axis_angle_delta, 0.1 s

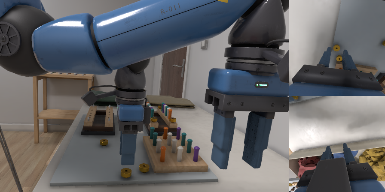R 478 -447 937, 0 0 -100, 97 -26 0, 41. L 398 -224 846, 0 0 -100, 26 97 0, 38. Base. Camera 232 -641 1067, 43 89 -18, 90 -42 7

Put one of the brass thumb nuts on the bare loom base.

right position: 0.0 0.0 0.0
left position: 0.0 0.0 -0.2; rotation: 0.00 0.00 1.00 2.0
base: 0.0 0.0 0.0
